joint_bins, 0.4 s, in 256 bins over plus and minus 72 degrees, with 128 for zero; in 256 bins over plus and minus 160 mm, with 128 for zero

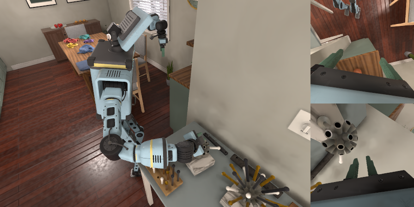R joints 0 74 10 89 132 -55 -31, 458 -485 1052, 61 66 -44, -36 73 58, 24. L joints -12 128 40 120 126 -83 48, 341 291 1216, 0 0 -100, 0 100 0, 110. Torso joints 508. Base. Camera 215 -1002 1742, 2 77 -64, 100 -7 -6

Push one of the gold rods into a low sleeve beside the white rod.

103 107 165 130 122 118 113 55 128 128 128 128 128 128 128 255 128 128 128 128
